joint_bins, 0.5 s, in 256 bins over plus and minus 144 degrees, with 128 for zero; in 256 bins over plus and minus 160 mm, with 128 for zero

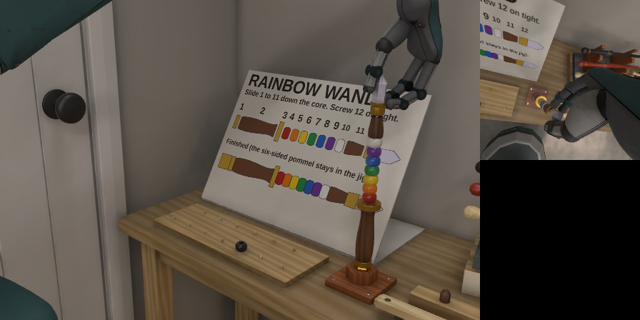R joints 29 49 46 85 24, 611 -271 301, -36 48 -80, 49 -64 -60, 22, tips 15 28 124, 24 64 125, 6 65 125. Torso joints 632. Camera -128 -325 434, 90 32 -31, 33 -94 0

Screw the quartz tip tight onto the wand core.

129 119 143 122 182 18 128 128 128 128 128 128 128 128 128 128
